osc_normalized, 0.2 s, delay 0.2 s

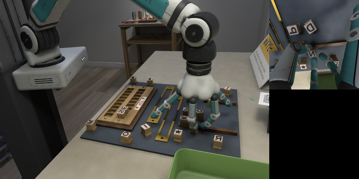R 620 -315 45, 0 0 -100, 21 -98 0, 27, tips 0 -22 147, 113 -37 129, 13 17 147, -13 18 147, -113 -36 129. Base. Camera 523 -822 408, -12 89 -45, 99 8 -10

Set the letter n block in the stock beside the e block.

[0.000, 0.002, -0.009, 0.000, 0.000, 0.000, 0.73, 0.000, 0.002, -0.006, 0.000, 0.000, 0.000, -0.001, 0.004, -0.006, 0.001, 0.005, -0.006, 0.000, 0.000, 0.000, 0.000, 0.000, 0.000]
